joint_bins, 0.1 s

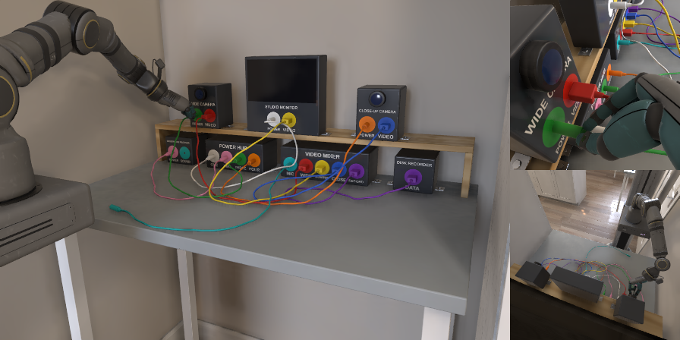R joints -7 60 20 57 109 -54 -12, 717 92 169, 75 18 -64, -3 -95 -30, 0, tips 12 32 104, 14 49 105, 6 37 56. Torso joints 582. Base. Camera -312 -693 363, 84 46 -28, 48 -88 -3

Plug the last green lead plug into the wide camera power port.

128 126 128 131 128 128 129 0 128 127 128 128 128 128 128 128 128 128 128 128 128
